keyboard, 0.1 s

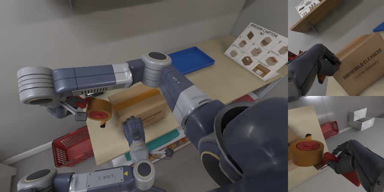R -262 414 312, 10 58 81, -61 68 -41, 10, tips 33 33 123, 27 64 127, 4 51 123, -12 51 120, -27 56 109. L -35 555 291, -15 77 63, 18 64 -74, 0, tips 14 -43 122, 23 -50 126, 4 -51 125, -12 -51 122, -28 -53 110. Base. Head -29 51. Camera 752, 0 77 63, 100 0 0

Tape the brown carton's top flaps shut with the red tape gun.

R> a5 f4 s3 i1 l3 x10 thumb -1 0 0 little 0 -1 0 L> d1
